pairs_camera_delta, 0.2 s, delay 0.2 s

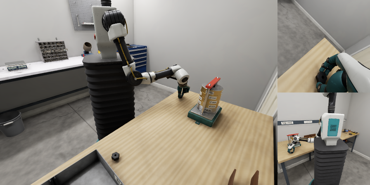R 328 26 978, 0 89 45, 56 -37 74, 25, tips 16 27 124, 24 68 125, 6 67 125, -10 40 63, -21 40 57. Base. Camera 484, 0 -89 -45

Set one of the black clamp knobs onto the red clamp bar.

position x=+9 y=-44 z=-33 rotation rx=+0.0 ry=+0.0 rz=-0.1 grip=-15 thumb thumb_x=+2 thumb_y=+24 thumb_z=-9 index index_x=-2 index_y=-13 index_z=-3 middle middle_x=+0 middle_y=-12 middle_z=-4 ring ring_x=+0 ring_y=+1 ring_z=-4 little little_x=+1 little_y=+1 little_z=-3 | base forward=+0 left=+0 turn_left=+0.0
